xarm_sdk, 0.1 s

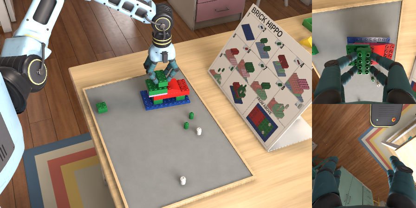R 413 -322 347, 0 0 -100, 0 100 0, 112, tips 19 -66 131, 19 66 131, -19 66 131, -19 -66 131. L 287 603 114, -1 0 -100, 83 55 -1, 24, tips 18 20 130, 19 -21 131, -19 -21 131, -19 20 131. Base. Camera 584 -305 913, -23 68 -70, 94 33 0
right.set_servo_cartesian([412.6, -322.0, 346.7, 179.9, 0.2, -179.9])
right.set_gripper_position(850)
right.move_thumb(18.6, -65.9, 131.2)
right.move_index(18.6, 65.7, 131.2)
right.move_middle(-18.6, 65.7, 131.2)
right.move_ring(-18.6, -65.7, 131.2)
left.set_servo_cartesian([287.0, 603.1, 113.9, -179.6, 0.0, 123.5])
left.set_gripper_position(186)
left.move_thumb(18.2, 19.9, 129.7)
left.move_index(18.6, -20.7, 130.9)
left.move_middle(-18.6, -21.0, 130.8)
left.move_ring(-18.6, 19.7, 130.5)
base.move(0.0, 0.0, 0.0)

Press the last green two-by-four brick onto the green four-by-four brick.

right.set_servo_cartesian([412.5, -322.2, 346.6, 180.0, 0.2, -179.9])
left.set_servo_cartesian([287.1, 603.4, 113.4, -179.6, -0.1, 123.2])
left.set_gripper_position(75)
left.move_thumb(18.1, -7.2, 115.8)
left.move_index(18.6, 22.5, 102.4)
left.move_middle(-18.6, 22.3, 102.2)
left.move_ring(-18.6, -22.8, 102.3)
base.move(-0.1, 0.0, 0.0)
